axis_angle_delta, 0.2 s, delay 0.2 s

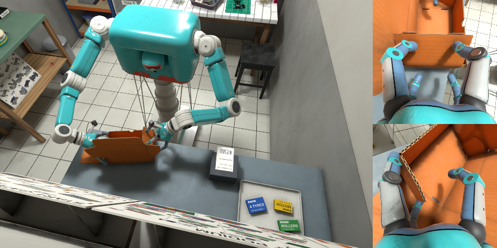R 549 -85 822, -24 72 -65, 93 36 5, 126, tips 0 -76 122, 40 0 123, 0 92 111, -39 0 123. L 484 126 877, 22 -66 -72, -51 -70 50, 84, tips 0 49 123, 49 0 124, 0 -48 123, -48 0 123. Base. Camera 903 414 1747, -52 -16 -84, -26 96 -2

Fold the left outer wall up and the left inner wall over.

right position: -0.1 -0.1 -0.7; rotation: 0.12 0.96 -0.24 0.8; thumb: 0.0 -0.4 -0.1; index: 0.0 0.0 0.0; middle: 0.0 -0.2 0.1; ring: -0.8 0.0 0.1
left position: 0.4 -1.1 -1.4; rotation: 0.95 0.32 0.04 10.2; gripper: 8.4; thumb: 0.0 -0.1 0.0; index: 0.0 0.0 0.0; middle: 0.0 0.0 0.0; ring: 0.0 0.0 0.0
base: 0.0 0.0 0.0
